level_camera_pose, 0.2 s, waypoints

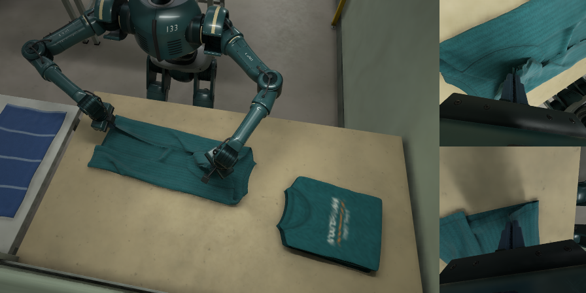R -461 1081 686, 4 98 20, 22 -21 95, 3. L -16 1037 472, -21 94 26, -58 -33 74, 3. Base. Camera 1934, 0 88 48, 100 -1 0
R385770422504598520522479595003 L496759368479594526442467574003 B500500500

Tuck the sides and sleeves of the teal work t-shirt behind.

R384770421504598521522479595005 L496760367479594526442467574000
